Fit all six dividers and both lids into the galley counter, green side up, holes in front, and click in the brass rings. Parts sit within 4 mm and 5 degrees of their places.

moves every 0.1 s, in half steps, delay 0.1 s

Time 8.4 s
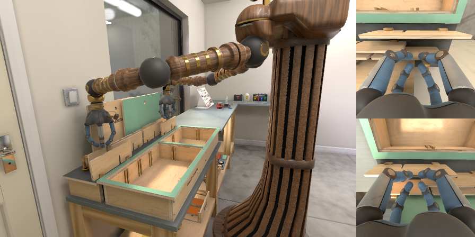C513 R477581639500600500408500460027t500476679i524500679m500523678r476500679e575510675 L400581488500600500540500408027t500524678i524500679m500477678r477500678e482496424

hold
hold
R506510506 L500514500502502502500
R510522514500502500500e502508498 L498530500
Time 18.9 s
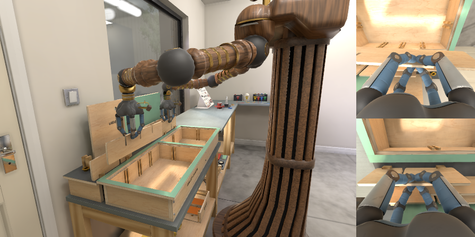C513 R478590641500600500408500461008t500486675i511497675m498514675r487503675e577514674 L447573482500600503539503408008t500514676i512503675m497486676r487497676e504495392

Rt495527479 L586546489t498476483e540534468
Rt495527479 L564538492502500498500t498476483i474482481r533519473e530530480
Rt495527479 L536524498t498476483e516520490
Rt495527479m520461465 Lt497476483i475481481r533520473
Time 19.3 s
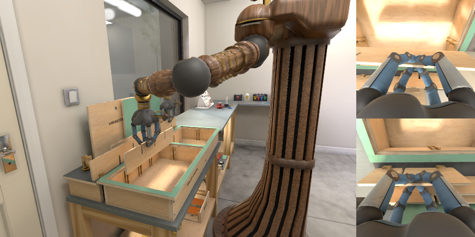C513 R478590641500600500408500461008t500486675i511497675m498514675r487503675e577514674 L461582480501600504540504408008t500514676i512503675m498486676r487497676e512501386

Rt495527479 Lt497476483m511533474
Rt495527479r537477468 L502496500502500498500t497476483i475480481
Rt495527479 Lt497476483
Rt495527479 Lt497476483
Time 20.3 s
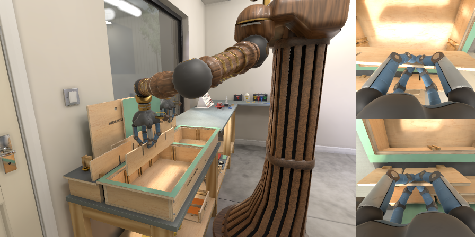C513 R478590641500600500408500461008t500486675i511497675m498514675r487503675e577514674 L461582480502600505540504408008t500514676i512503675m498486676r487497676e512501386

Rt494527478 Lt497476483
Rt494527479 Lt497476483m513533474
Rt494527479 Lt497476483
Rt494527479 Lt497476483
Rt494527479 L504504502502500498500t497476483
Rt494527479 L502520502502498492500t496476483
Rt494527479 L500532500500496490500t496476483
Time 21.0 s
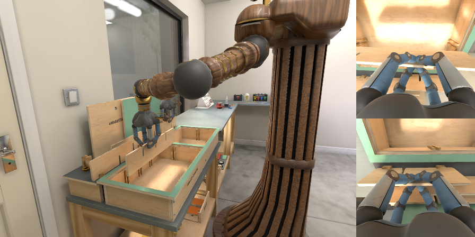C513 R478590641500600500408500461008t500486675i511497675m498514675r487503675e577514674 L461584480504600505540503409008t500514676i512503675m498486676r487497676e511503387

Rt494527479 L500530500500498494500t496476483
Rt494527479 L502526500t496476483m514533474
Rt494527479 L504522500t496476483
Rt494527479r537478467 L504522500t496476483
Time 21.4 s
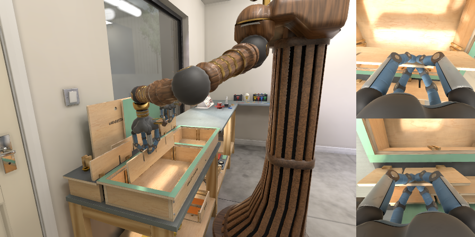C513 R478590641500600500408500461008t500486675i511497675m498514675r487503675e577514674 L461590480507600505541502409008t500514676i512503675m498486676r487497676e511506388

Rt494527479 L502522500t496476483
Rt494527479 L502518500t496476483
Rt494527479 Lt496476483
Rt494527479 Lt496476483
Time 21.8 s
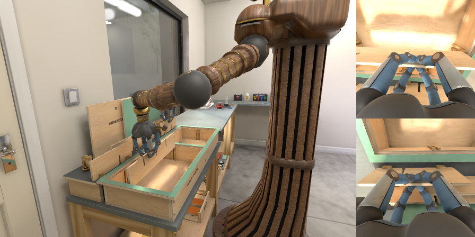C513 R478590641500600500408500461008t500486675i511497675m498514675r487503675e577514674 L461595479507600505541502409008t500514676i512503675m498486676r487497676e512509389

Rt494528479 Lt496476483m515533474
Rt494528479 Lt496476483
Rt494527479 Lt496476483i475479481
Rt494528479 Lt496476483
Rt494528479 Lt496476483
Rt494528478 Lt496476483
Rt494528478 L504506504498500500500t496476482m515533473e488498510
Rt494528478 L506524506494500502500t495476482e482502518
Rt493528478 L506540506492500504500t495475482m516533473
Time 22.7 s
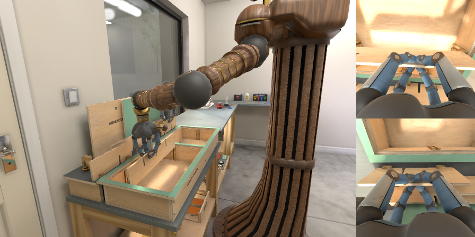C513 R478590641500600500408500461008t500486675i511497675m498514675r487503675e577514674 L461596479506600504541501409008t500514676i512503675m498487676r487497676e511509389

Rt493528478 L506548508t495474481i474478480m516534473r533520472
Rt493528478 L506558508t500474482i467496473m502535472r536502471
Rt493528478 L506556510
Rt493528478 L506570508t500472480i465495471m503537470r538502469
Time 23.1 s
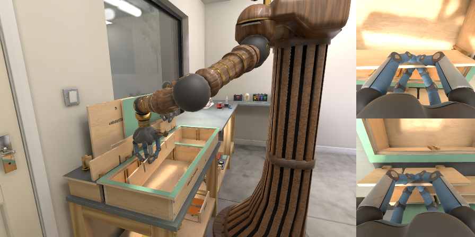C513 R478590641500600500408500461008t500486675i511497675m498514675r487503675e577514674 L461603479504600502542500409007t500514676i510505674m497488674r487497675e511513391

Rt493528478 L502566504502500498500m503537470r539503468
Rt493528478 L502554502t500484490i480496486m502522485r523502485
Rt493528478 L500540502t500498499i498499499m500503499r502500499
Rt493528478 L500530502500502500500t500501500i501500500m500499500r499500500
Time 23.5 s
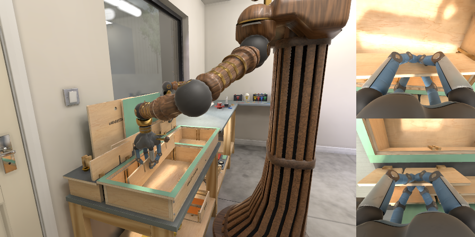C513 R478590641500600500408500461008t500486675i511497675m498514675r487503675e577514674 L461611480505600502542500409008t500515677i510506673m497488675r487497675e512517393

Rt493528478 Lt500501500i501499500r499500500
Rt493528478 L500506500t500500499i501499499m499499499r499500499
Rt493528478 Lt500500499i501499499m499498499r498500499
Rt493528478 Lt500505499i508497501m501493501r493501500
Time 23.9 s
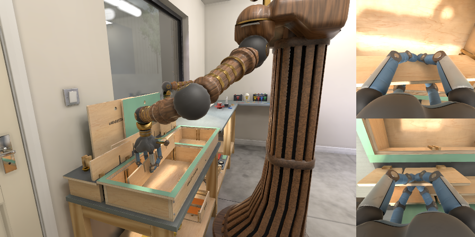C513 R478590641500600500408500461008t500486675i511497675m498514675r487503675e577514674 L461614480505600502541500409014t500519678i514507674m497485675r484498676e512518393

Rt493528478 Lt500508501i512495504m502491503r492501502
Rt493528478 Lt500509501i514494505m502491503r492502503
Rt493528478 Lt500505502i508496504m502494503
Rt493528478 Lt500501501i503498502m501496502r497501502
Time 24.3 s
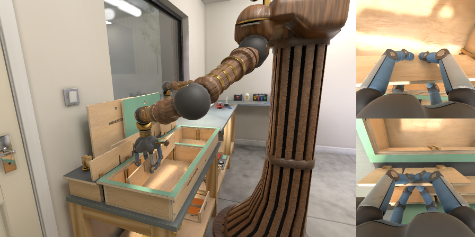C513 R478590641500600500408500461008t500486675i511497675m498514675r487503675e577514674 L461614480505600502541500409031t500527678i526501678m499477677r476499678e512518393

Rt493528478
Rt493528478
Rt493528478 Lt500499500r499500500
Rt493528478
Rt493528478 L502482500
Rt493528478 L502448500e486470498
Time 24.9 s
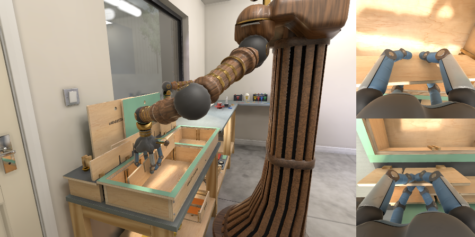C513 R478590641500600500408500461008t500486675i511497675m498514675r487503675e577514674 L461613480505600502541500409033t500527679i527500679m499474679r473500679e512517393

Rt493528478 L494420510t500498499i496500499m501503499r503500499
Rt493528478 L478406532t500488494i482500491m501517491r518500491
Rt493528478 L458412556498500500500t500498499i496500498m500503498r504500498
Rt493528478 L437432580498502502500t500487493i483498490m500516491r516500491e423468573
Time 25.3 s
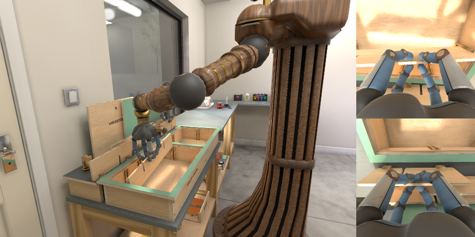C513 R478590641500600500408500461008t500486675i511497675m498514675r487503675e577514674 L456595486504600502541500409017t500520676i517501674m500484674r484500674e505508395

Rt493528478 L431450592t500482489i475499483m500524484r524500484e419472589
Rt493528478 L429456593500500504500t500478485i470500478m500530478r530500478e425478595
Rt493528478 L431456594500500504500t500510506i512499507m500489507r488500507e435480594
Rt493528478 L431456592500502504500t500502502i500499501m500502501r501499501e439478600
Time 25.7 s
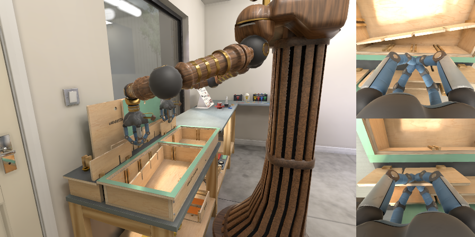C513 R478590641500600500408500461008t500486675i511497675m498514675r487503675e577514674 L440585506503600501541499409004t500513672i510501670m500490671r490501671e489503414

Rt493528478 L429456591500502506500t500511507i514499508m500486508r486499508e445476602
Rt493528478 L429458591e451476606
Rt493528478 L441476578500500504500
Rt493528478 L462512550500500504500t500502501
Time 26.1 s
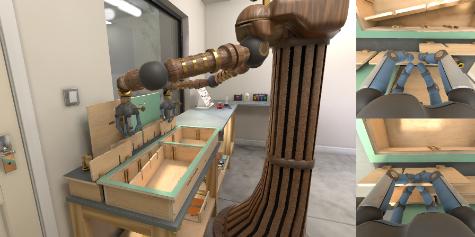C513 R478590641500600500408500461008t500486675i511497675m498514675r487503675e577514674 L425577525502600500540499408026t500524679i522500678m500478678r478500678e478497436

Rt493528478 L482532522
Rt493528478 L496522504
Rt493528478
Rt493528478 L504498498500500502500
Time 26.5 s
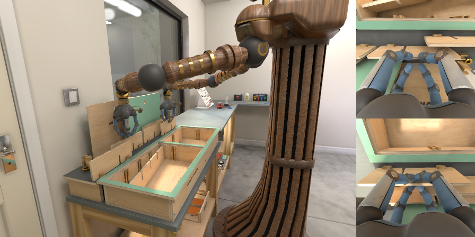C513 R478590641500600500408500461008t500486675i511497675m498514675r487503675e577514674 L422581528501600500540500408028t500524679i523500678m500476679r477500679e477500440

Rt493528478
Rt493528478
Rt493528478 L500500498
Rt493528478
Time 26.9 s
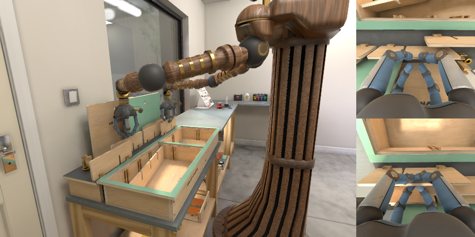C513 R478590641500600500408500461008t500486675i511497675m498514675r487503675e577514674 L422581528500600500540500408028t500524679i524500678m500476679r477500679e477500440

Rt493528478
Rt493528478
Rt493528478
Rt493528478 L504498498
Rt493528478
Rt493528478 L502498498
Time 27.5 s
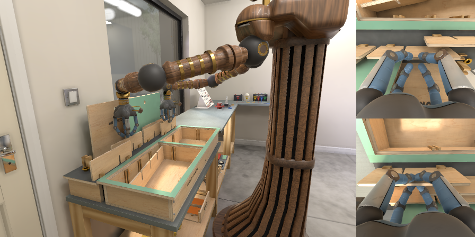C513 R478590641500600500408500461008t500486675i511497675m498514675r487503675e577514674 L422581528500600500540500408028t500524679i524500678m500476679r477500679e477500439

Rt493528478
Rt493528478
Rt493528478 L502500500
Rt493528478 L502514500
Rt493528478 L500532500
Rt493528478 L500540500
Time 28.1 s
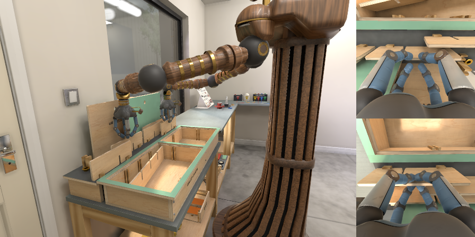C513 R478590641500600500408500461008t500486675i511497675m498514675r487503675e577514674 L422585528500600500540500408028t500524679i524500678m500476679r477500679e478502440

Rt493528478 L502536500e500514514
Rt493528478 L502520500500502502500
Rt493528478 L502504500
Rt493528478
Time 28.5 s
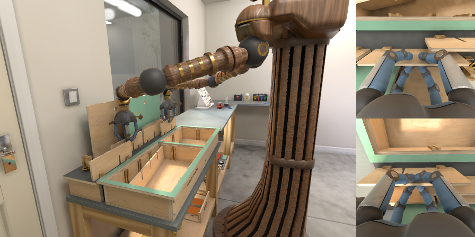C513 R478590641500600500408500461008t500486675i511497675m498514675r487503675e577514674 L421590528500600500539500408028t500524679i524500678m500476679r477500679e478503441

Rt493528478 Lt500497500i499500501m500502500r502500500
Rt493528478 Lt500495500i496500500m500505500r504500500
Rt493528478 Lt500495500
Rt493528478 Lt500495500i495500500m500505500r505500500
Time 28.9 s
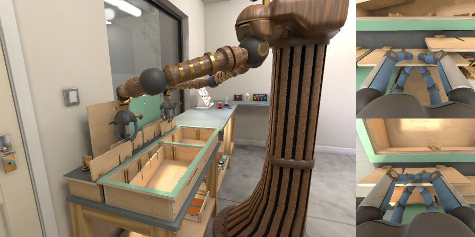C513 R478590641500600500408500461008t500486675i511497675m498514675r487503675e577514674 L421590528500600500539500408021t500520679i521500679m500480679r479500679e478504441

Rt493528478 Lt500497499i497500499m500503499r503500499
Rt493528478 Lt500486492i481500489m500520488r519500489
Rt493528478 Lt500476484i467500476m500535475r534500476
Rt493528478 Lt500474482i466499475m501536473r535501474
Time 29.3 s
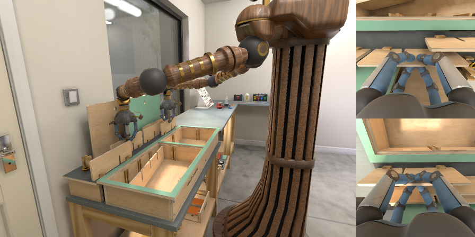C513 R478590641500600500408500461008t500486675i511497675m498514675r487503675e577514674 L421590528500600500539500408009t500515677i512503674m497486676r485497676e478504441

Rt493528478 Lt500476482i472495478m505533474r533504474
Rt493528478 Lt500475482i472494479m505534473r534505473
Rt493528478 Li472494478m505535472r535506472
R502494500t493528478 L502494498t500473480i469494475m505537469r537506469
R502470500t493528478 L502472498i469493475r537507469
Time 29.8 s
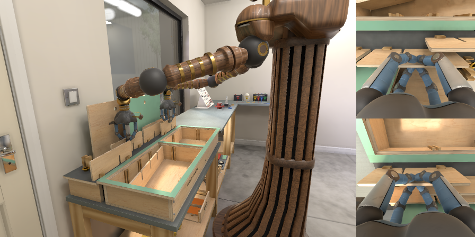C513 R478590641500600500408500461008t500486675i511497675m498514675r487503675e577514674 L421590528500600500540500408008t500514676i511504674m497486676r486497676e478504441

R502444496t493528478 L502446498m506537469
R504426482502492502500t493528478e486464506 L502422500i469492476r537508469
R506426462502484500500t493527478i465524469m520461464e480462502 L504408498500498500500
R509452426500472500500t493527478e468478490 L512402484500490500500t499472479i469491475m506537469r537509469
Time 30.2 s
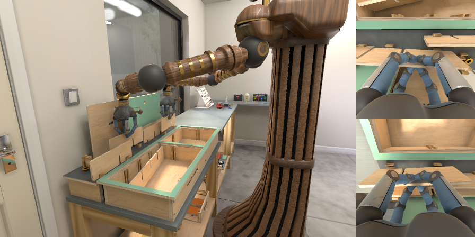C513 R478578639499600501409500458008t500486675i512496675m499514675r487503675e576507676 L421578528499600500539500408008t500514676i511504674m497487675r487497675e477496439

R509484392500462500500t493527478e458498478 L524404466500478498500
R511502374500456500500t493527479e450504470 L540432438500460498500
R511504372500454500500t493527479e446502466 L557464414502444498500t499472479i469489476r537510469
R511504374500454500500t493527479e444504462 L565486402502436500500
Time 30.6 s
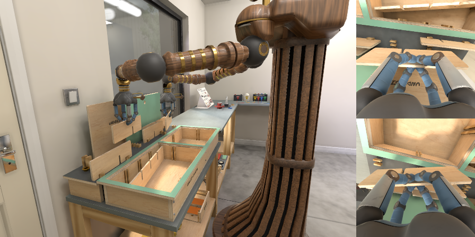C513 R480575616499600501425500433008t500486675i512496675m499514675r487503675e567507671 L428561519499600500559500419008t500514676i511504674m497487675r487497675e481491424

R513506374500454498500t493527479e440504456 L567496398500434498500t499472479m507538469r537511469e549514406
R513506376498454498500t493527479e438502452 L567500400500432498500e555514410
R511504378498454500500t493527479e438502448 L567500404500432498500t499472479i470487476r537512469e561518412
R511504380498454500500t493527479e438504444 L569500404500432498500t499472479m507537469r537513469e565520416
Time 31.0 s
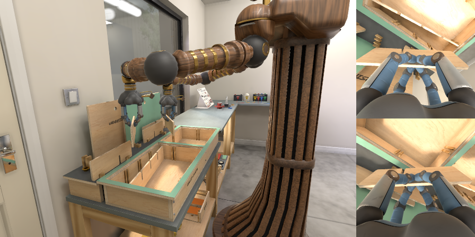C513 R482577588500600501453501412008t500486675i512496675m499514675r487503675e554507661 L442560497498600501591502458008t500514676i511504674m498487675r487497675e495494402

R513504378498454500500t493527479e436502438 L569500402500432498500t499472479e573520419
R513504376500454500500t493527479e436500432 L569502402500432498500t498472479i470486477m508537469e579522423
R513504376500454502500t493527479e439500426 L567506404500434498500t498472478i470486476r537514468e583522429
R513504378498456502500t493527479e441500422 L561522414500442496500t498472478i470485476e578528441
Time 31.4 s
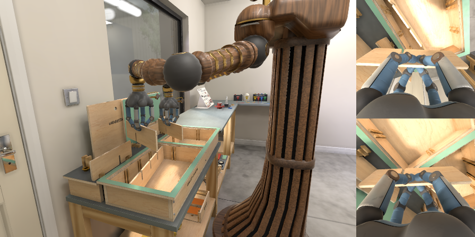C513 R485578561500600501487501401008t500486675i512496675m499514675r487503675e541507646 L456561476498600500600502507008t500514676i511504674m498487675r487497675e513498384

R513504380498456500500t493527479e443498418 L551540430500452498500t498472478r537515468e572534455
R511504382498454500500t493527479e447500412 L534558456500466498500t498472478i470484476m508538468
R511506382498456500500t493527479e451496410 L520570476498482498500t498472478r537516467
R511510396498462500500t493527479 L510570492498492500500t498472478i470483476m509538468
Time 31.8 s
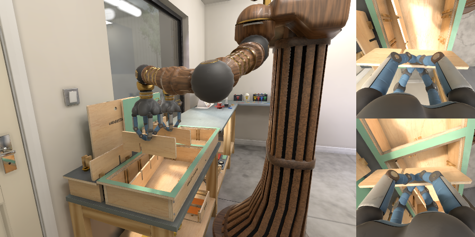C513 R487580534500600500521500402008t500486675i512496675m499514675r487503675e529506627 L466571463499600501592500538008t500514676i511504674m497487675r487497675e526506377

R509512416500468502500t493527479 L504560500t498472478r537517467
R506508452500482502500t493527479 L504536502t498472478
R506500486498494502500t493527479 Lt498472478i470482476
Rt493527479 Lt498472478r537518467
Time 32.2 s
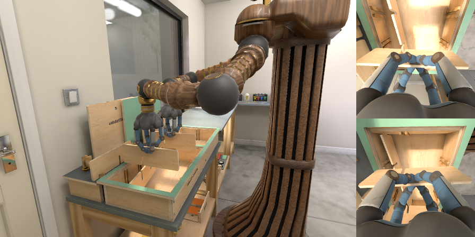C513 R488582519500600501539501408008t500486675i512496675m499514675r487503675e525506617 L466582462499600500592501540008t500514676i511504674m498487675r487497675e528511378

Rt493527479 Lt498472478i471481477m510538468
Rt493527479 Lt498472478r537519467
Rt493527479 Lt498472478i471480477
Rt493527479 Lt498472478r537520466
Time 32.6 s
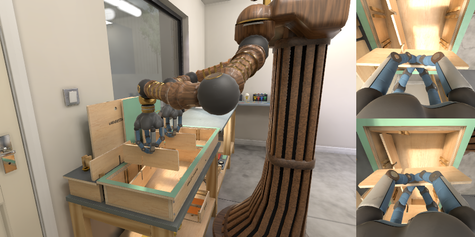C513 R488582519499600500540500408008t500486675i512496675m499514675r487503675e525506617 L466582462499600500592501540008t500514676i511503674m498487675r487497675e528511378

Rt493527479 Lt497472478i471479476
Rt493527479 Lt497472478
Rt493527479 Lt497472478m511538467r538521466
Rt493527479 Lt497472478i471478477
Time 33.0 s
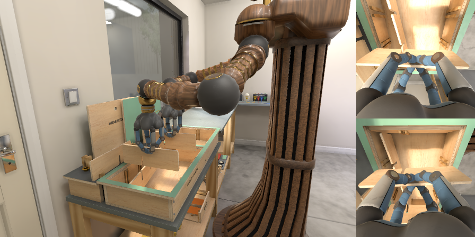C513 R488582519499600500539500408008t500486675i512496675m499514675r487503675e525506617 L466582462499600500592501540008t500514676i511503674m498487675r487497675e528511378

R504498502t493527478 L502498504t497471478r538522466
Rt493527478 Lt497471478i471477477
Rt493527479 L504496502t497471477i471477476
Rt493527479 Lt497471477m512538467
Rt493527478m520461463 Lt497471477
